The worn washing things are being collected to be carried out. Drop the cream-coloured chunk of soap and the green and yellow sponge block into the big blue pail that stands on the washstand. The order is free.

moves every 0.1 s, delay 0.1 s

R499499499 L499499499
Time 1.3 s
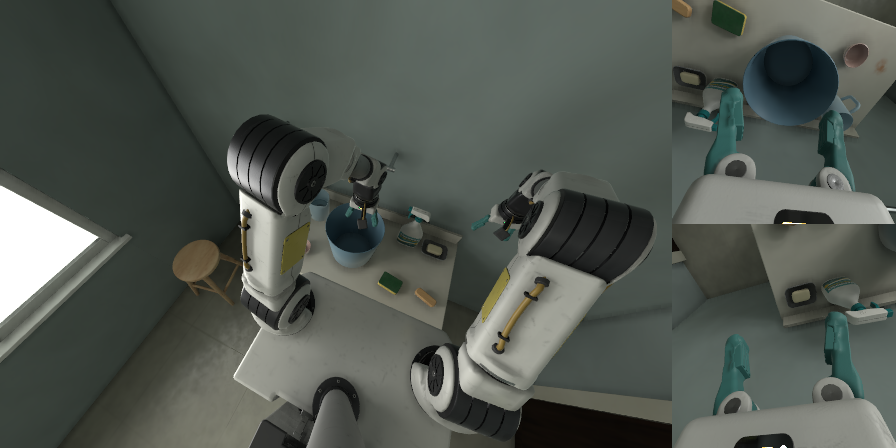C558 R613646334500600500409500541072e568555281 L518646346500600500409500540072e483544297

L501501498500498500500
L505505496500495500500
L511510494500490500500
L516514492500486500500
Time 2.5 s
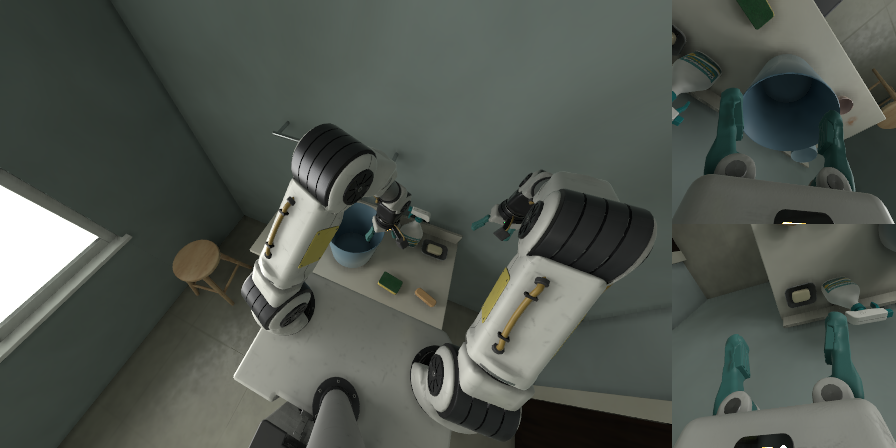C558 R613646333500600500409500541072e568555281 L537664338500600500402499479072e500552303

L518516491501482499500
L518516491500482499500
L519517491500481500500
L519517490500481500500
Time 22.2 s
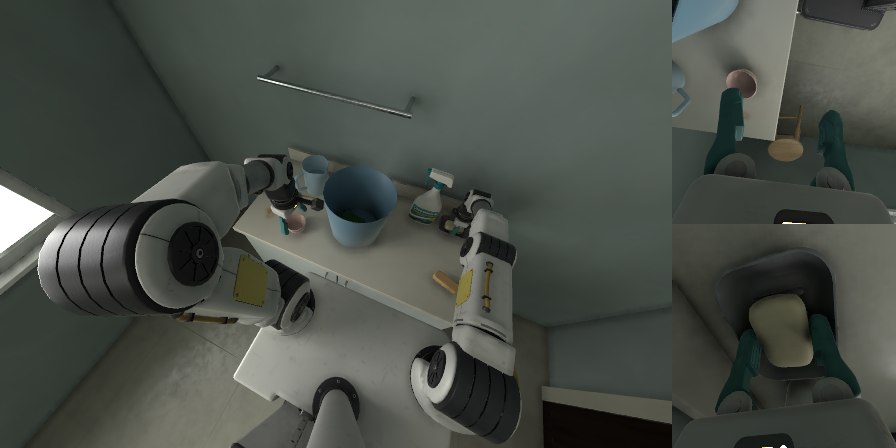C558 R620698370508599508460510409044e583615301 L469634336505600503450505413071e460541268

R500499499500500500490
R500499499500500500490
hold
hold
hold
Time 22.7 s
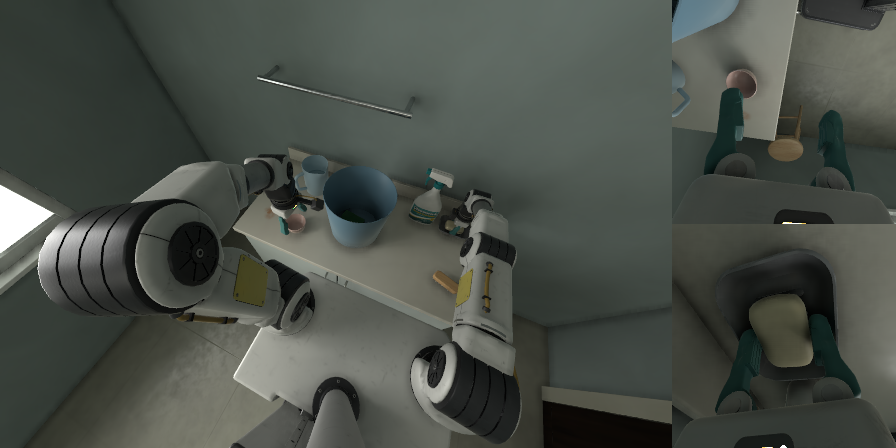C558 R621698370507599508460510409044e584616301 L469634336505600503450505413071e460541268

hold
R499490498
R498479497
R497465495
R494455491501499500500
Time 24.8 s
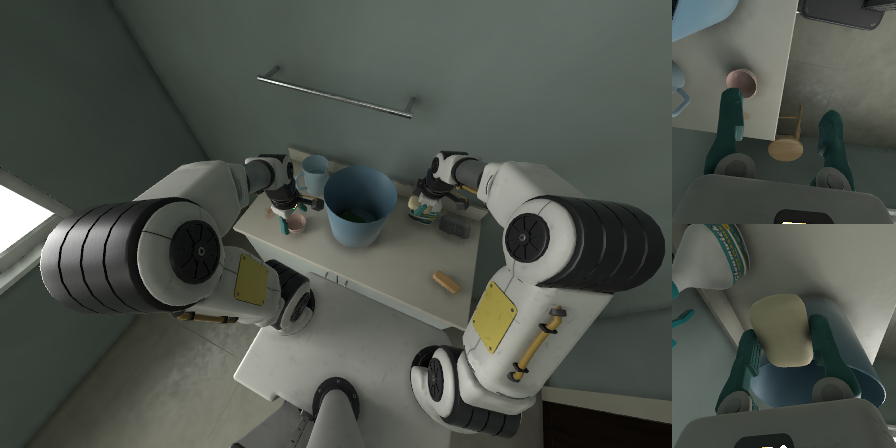C558 R558637355500598520466519408044e557549276 L469634336505600502450505413071e460541268

R450484514502499502500
R450488516502498502500
R451492519503498501500
R452496521503498501500
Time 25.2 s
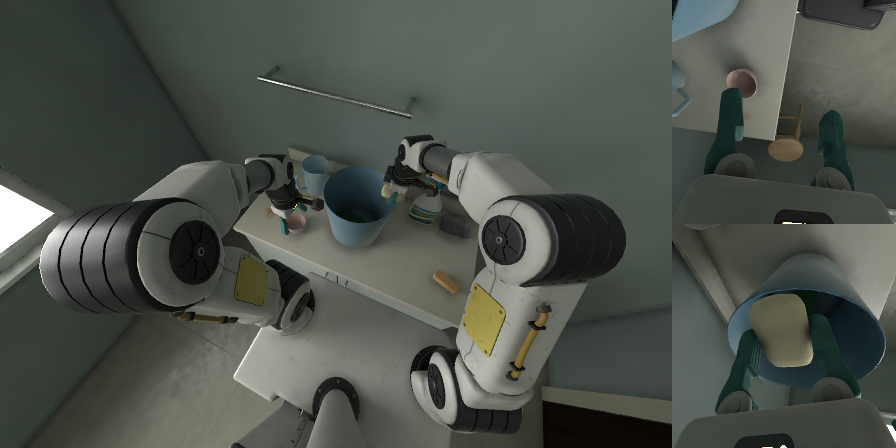C558 R537632363498597522467520408044e551551279 L469634336505600503450505413071e460541268

R455499521503499502500
R459501520503499502500
R466503518
R473503515502499501500
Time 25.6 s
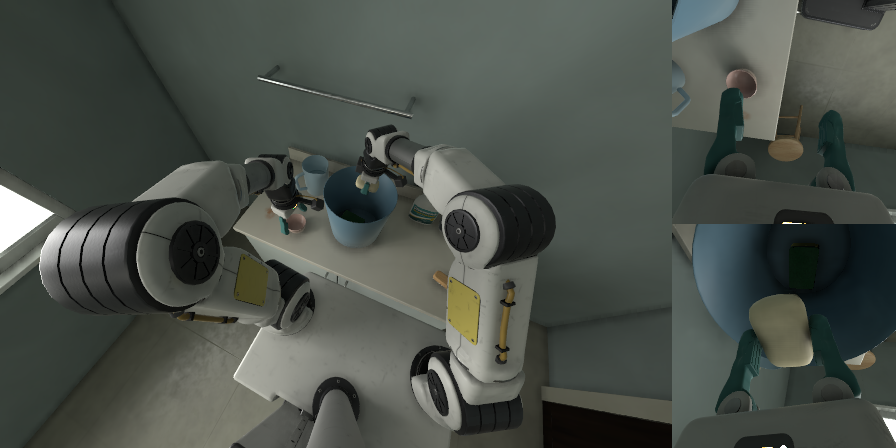C558 R519633371496597525468522408044e545558287 L469634336505600503450505413071e461541268

R481502511
R488502507
R495501503
hold
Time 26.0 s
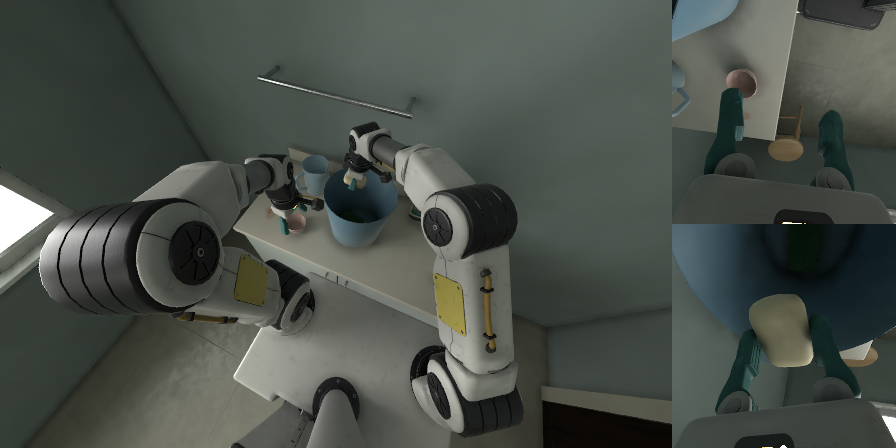C558 R513634375495597526469523408044e542562290 L469634336505600503450505413071e461541268

hold
hold
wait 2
R501499498
R502498498
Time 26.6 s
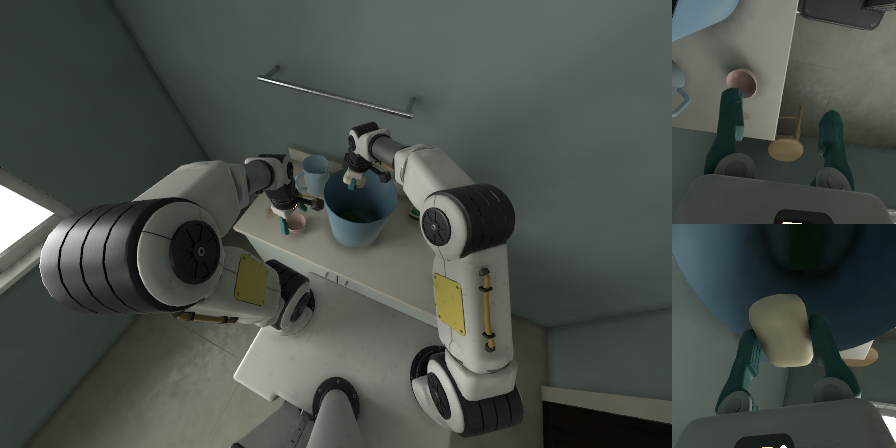C558 R513634375495596526469523408044e542562290 L469634336505600502450505413071e461541268

hold
hold
hold
R500507499
R500517499500499500500
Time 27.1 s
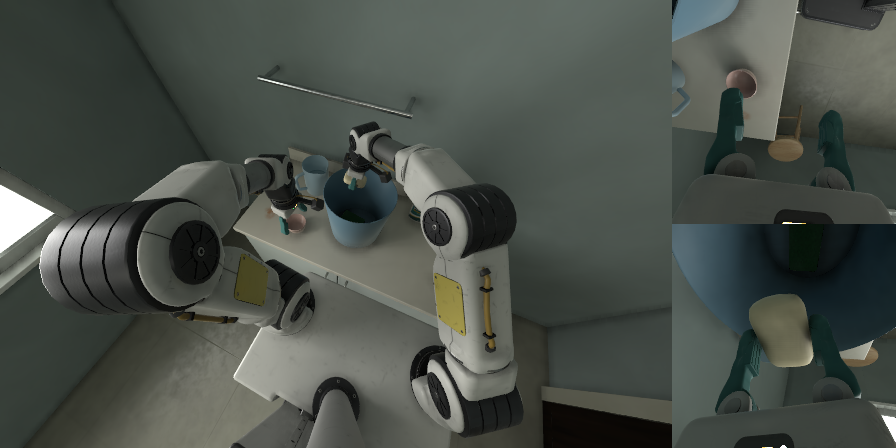C558 R514634375495596526469523408044e542562291 L469634336505600502450505413071e461541268

R500530499
R501539500499500500500
R500546500499500499500
R500548500499500499500
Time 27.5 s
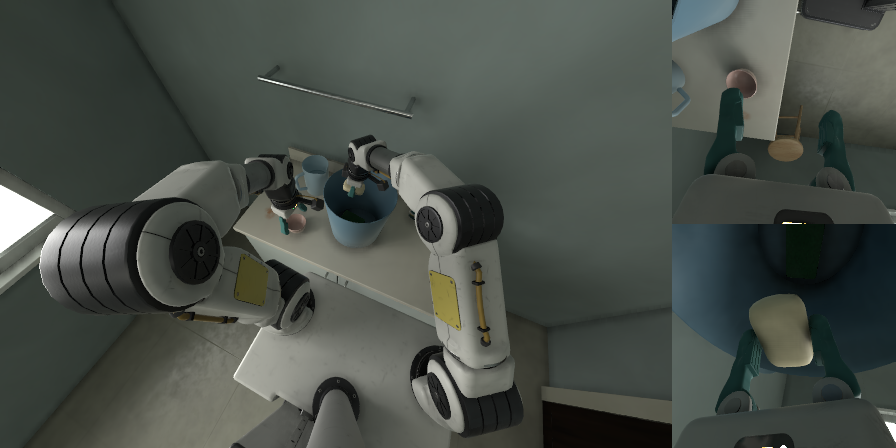C558 R514648376496597524469522407044e540568296 L469634336505600503450505413071e461541268

R500549499
R501548500499500500500
R500544500
R500541500499500499500
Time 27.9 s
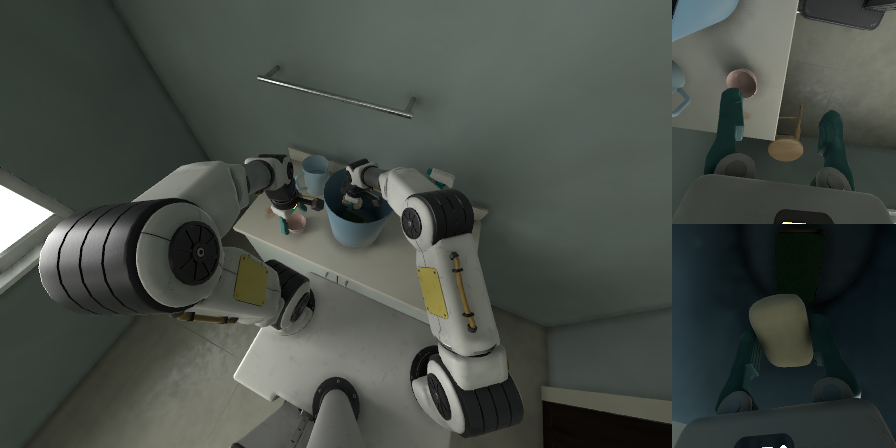C558 R513669376497598522470520407044e539580302 L469634336505600503450505413071e461541268

R500534499
R500526499
R500518499500499500500
R501513499500499500528
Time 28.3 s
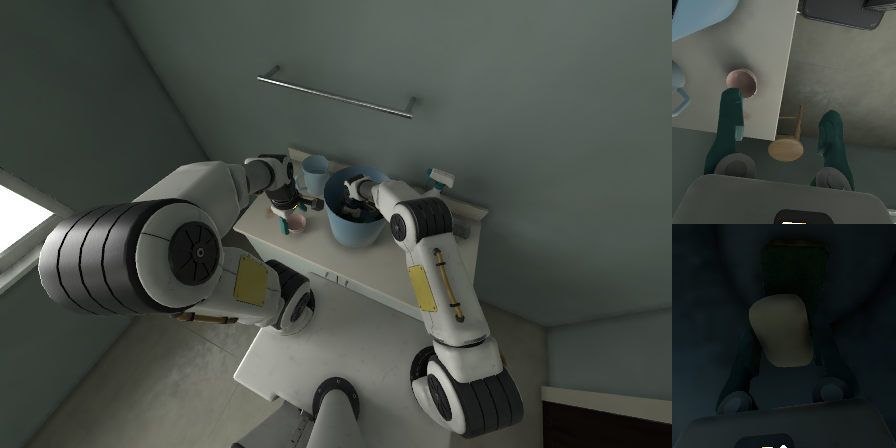C558 R513683376497598521470519407044e537588305 L469634336505600503450505413071e461541268

R501506499500500500500
hold
hold
hold
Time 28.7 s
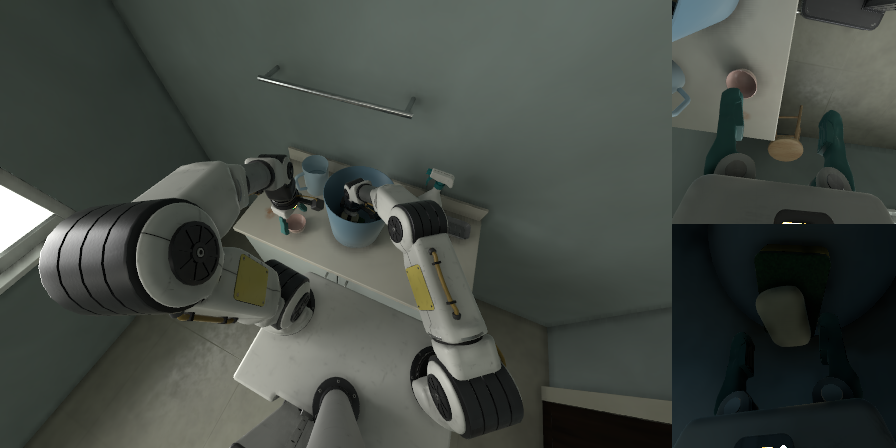C558 R513685376497598521471519406072e537589305 L469634336505600502450505413071e461541268

hold
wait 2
R500490499
R501479499501500500500
R501465498501500501500
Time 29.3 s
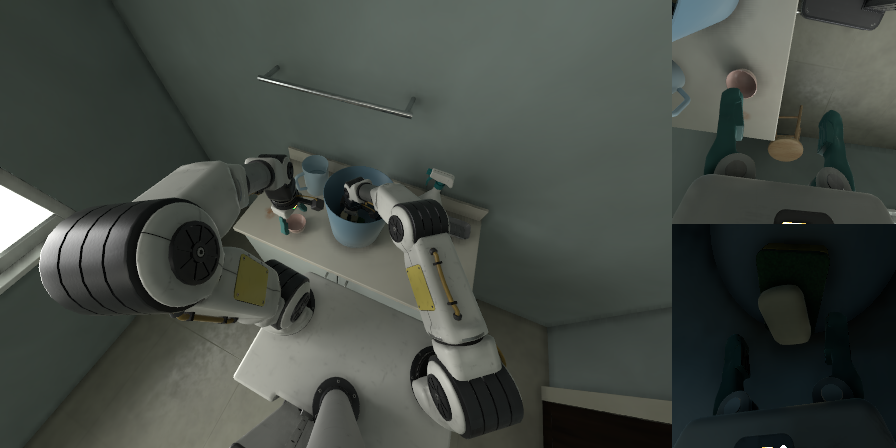C558 R513681376497598521471520406072e537586304 L469634336505600502450505413071e461541268

R501455497501500501500
R501448498502500501500
R500446498e501470483
R501445497501500501500
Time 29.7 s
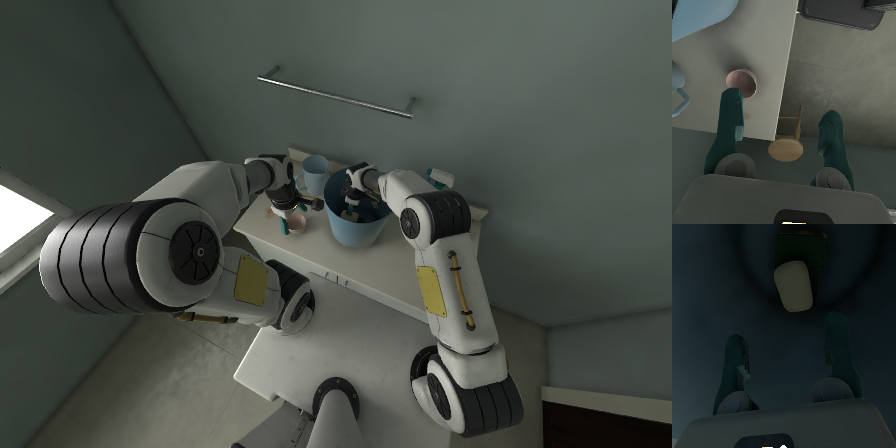C558 R514661376496597524470522407072e539573298 L469634336505600502450505413071e461541268

R500445497501501501500
R502446495501501500500
R503447490501500500500
R505454482
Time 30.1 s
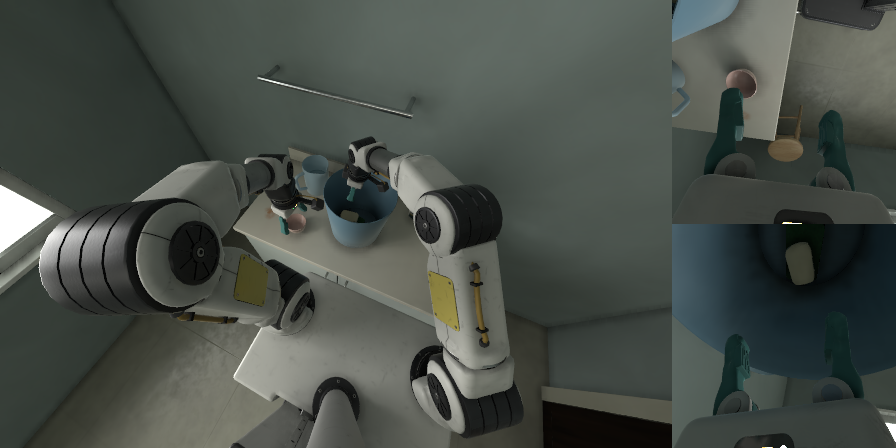C558 R514641375496596526469523408072e541565293 L469634336505600502450505413071e461541268

R506460475500500501500
R507471473
R507480475
R506486481
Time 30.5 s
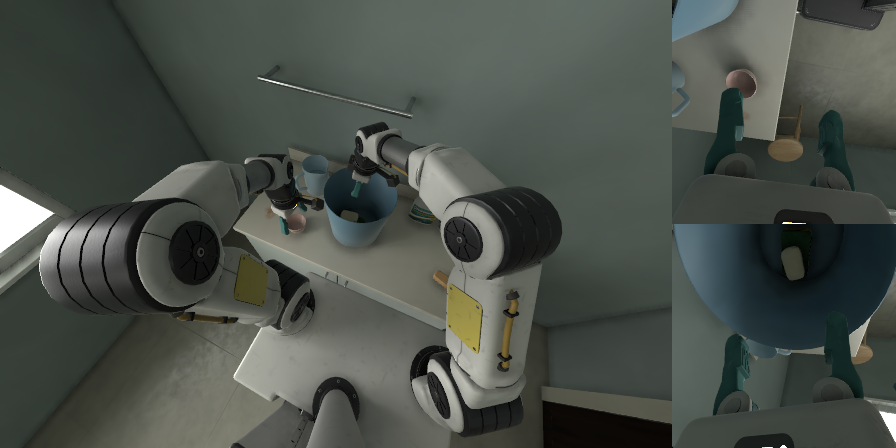C558 R517626364495596527469524408072e545552280 L469634336505600502450505413071e461541268

R504491487
R502495492
hold
hold
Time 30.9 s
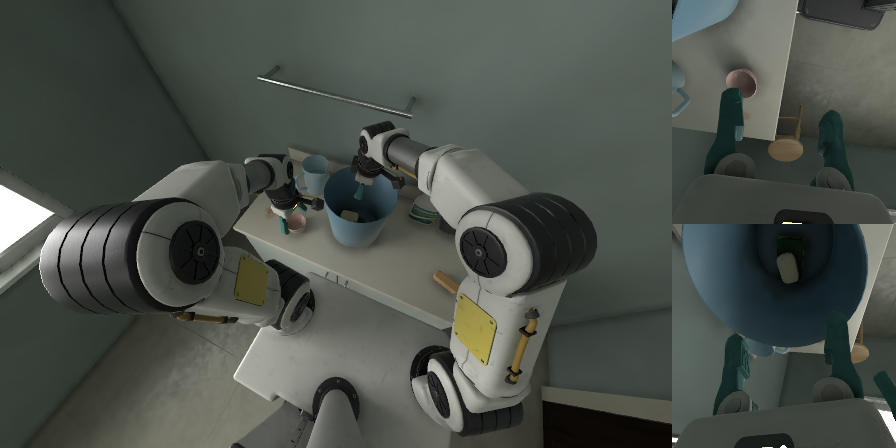C558 R518623361495596526469524408072e545550276 L469634336505600502450505413071e461541268

hold
hold
hold
hold
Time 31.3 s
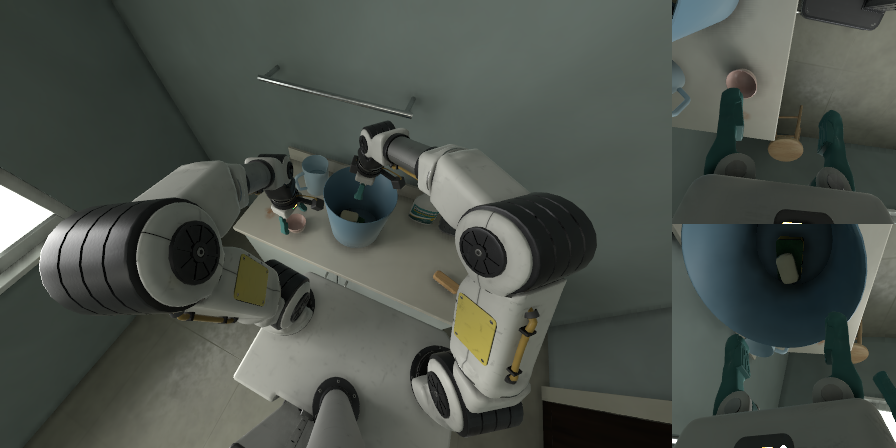C558 R518624361495596526469523408072e545550276 L469634336505600502450505413071e461541268

hold
hold
hold
hold
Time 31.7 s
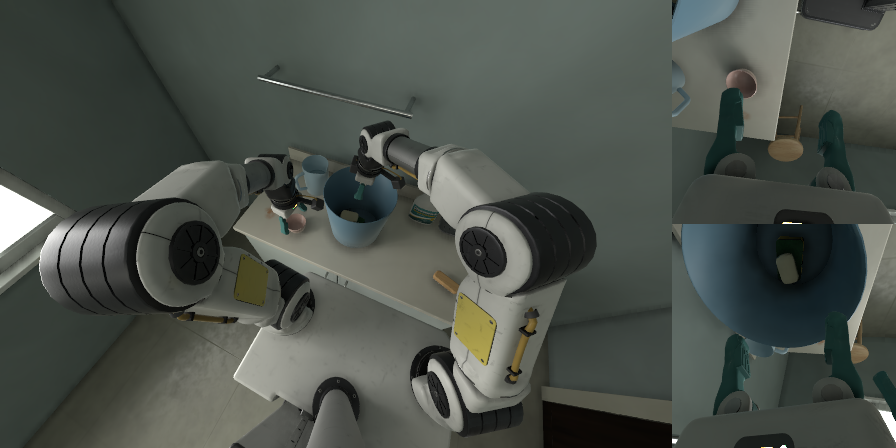C558 R518624361495596526469523408072e545550276 L469634336505600502450505413071e461541268

done
